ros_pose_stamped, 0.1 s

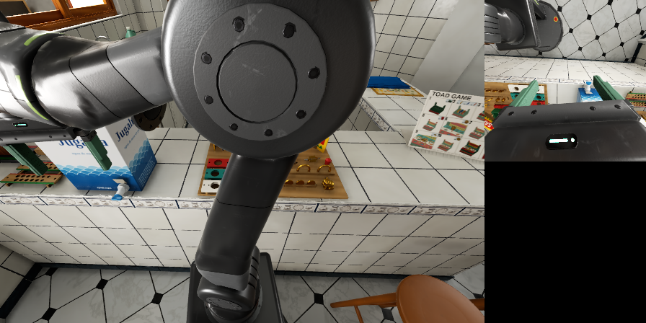R 215 289 414, 0 0 -100, 0 100 0, 110. Base. Head -6 43. Camera -89 -9 674, 73 -8 -68, -11 -99 0
pose: {position: {x: 0.2148, y: 0.2891, z: 0.4138}, orientation: {x: 0.000, y: 1.000, z: -0.001, w: 0.001}}
gripper: {position: 0.1100}
base: {forward: 0.0000, left: 0.0000, turn_left: 0.000}
head: {pan: -0.110, tilt: 0.748}

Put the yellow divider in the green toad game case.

pose: {position: {x: 0.2151, y: 0.2890, z: 0.4138}, orientation: {x: 0.000, y: 1.000, z: 0.000, w: 0.000}}
base: {forward: 0.0029, left: -0.0595, turn_left: 0.099}
